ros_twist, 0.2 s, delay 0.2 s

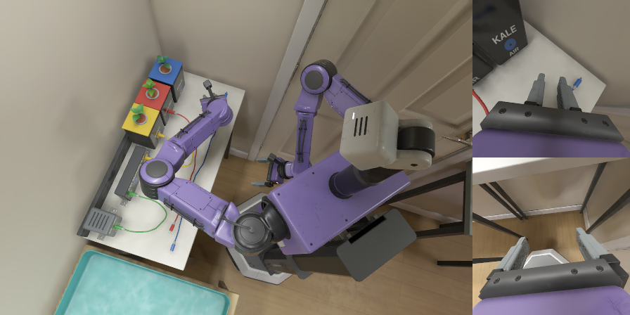R 263 27 818, 47 48 -74, 72 -70 0, 94. L 610 57 920, 69 -20 -70, -28 -96 0, 27. Base. Camera 70 362 1967, 24 -24 -94, -52 -85 8

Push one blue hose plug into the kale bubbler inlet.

right_twist: {linear: {x: 0.000, y: 0.000, z: 0.000}, angular: {x: 0.00, y: 0.00, z: 0.00}}
right_gripper: {position: 0.094}
left_twist: {linear: {x: -0.006, y: -0.091, z: -0.010}, angular: {x: 0.00, y: 0.05, z: -0.71}}
left_gripper: {position: 0.027}
cmd_vel: {linear: {x: 0.000, y: 0.000}, angular: {z: 0.00}}
